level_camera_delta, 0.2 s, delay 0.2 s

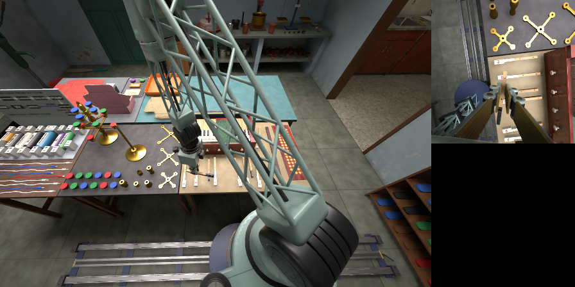R -115 822 408, -1 100 -1, 23 1 97, 11. Base. Camera 1000, 0 81 59, 100 0 0

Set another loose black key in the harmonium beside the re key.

R528479589500535500489 B500500500
